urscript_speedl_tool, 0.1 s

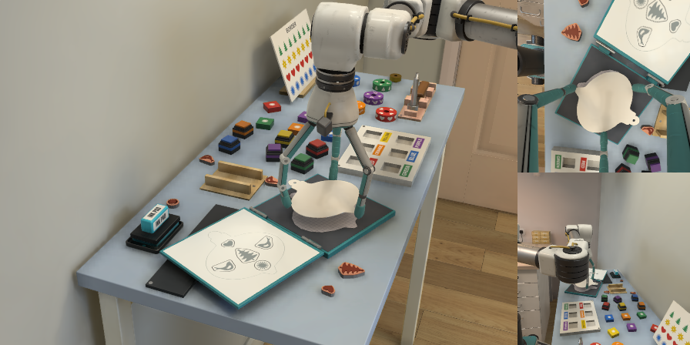R 118 605 967, 0 100 0, -71 0 70, 122, tips 0 -67 199, 59 34 200, -58 34 199. Base. Camera 648, 0 50 87, 100 0 0

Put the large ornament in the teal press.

speedl(in_tool([0.000, 0.000, 0.012, 0.00, 0.00, 0.00]), a=5)
rq_move(99)
set_thumb([0.000, 0.000, 0.000])
set_index([0.000, 0.000, 0.000])
set_middle([0.000, 0.000, 0.000])
set_base([0.000, 0.000, 0.00])
